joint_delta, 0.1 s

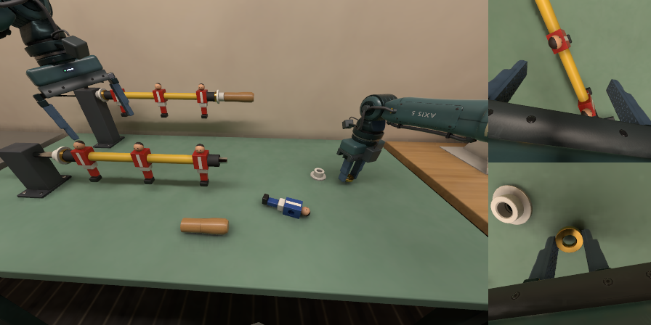R joints 110 32 -123 61 -62 79 -3, 592 -281 27, 0 4 -100, 41 -91 -4, 34. L joints 137 50 -125 71 -53 96 -109, 500 350 219, 5 -21 -98, -80 58 -17, 110. Torso joints 245. Base. Head 4 33. Camera 119 6 373, 83 5 -55, 7 -100 0

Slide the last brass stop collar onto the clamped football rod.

R506526538517541501491489 B500500500 E500499
